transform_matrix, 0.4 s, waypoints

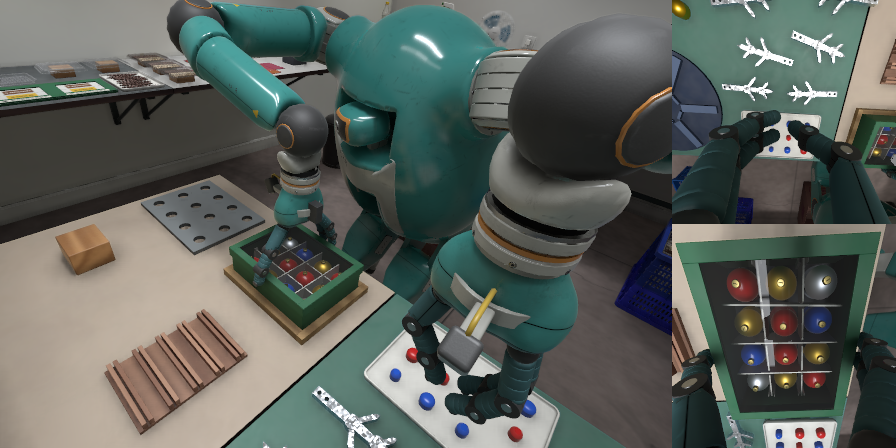R 352 103 66, 0 0 -100, -98 -21 0, 126, tips 0 -83 141, 12 82 142, -12 82 142. L 403 441 208, 0 0 -100, 21 -98 0, 7, tips 0 13 146, 12 -12 147, -12 -12 146. Base. Camera 601 502 478, -52 -63 -58, -81 58 10
right matrix: 0.213 -0.977 -0.001 0.352 -0.977 -0.213 -0.004 0.103 0.004 0.002 -1.000 0.066; gripper: 0.126; thumb: 0.000 -0.083 0.141; index: 0.012 0.082 0.142; middle: -0.012 0.082 0.142
left matrix: 0.978 0.210 -0.001 0.403 0.210 -0.978 0.003 0.441 0.000 -0.003 -1.000 0.208; gripper: 0.007; thumb: 0.000 0.013 0.146; index: 0.012 -0.012 0.147; middle: -0.012 -0.012 0.146
base: 0.000 0.000 0.000

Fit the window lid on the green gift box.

right matrix: 0.213 -0.977 -0.001 0.351 -0.977 -0.213 -0.004 0.103 0.004 0.002 -1.000 0.057; thumb: 0.000 -0.081 0.142; index: 0.012 0.080 0.143; middle: -0.012 0.080 0.143
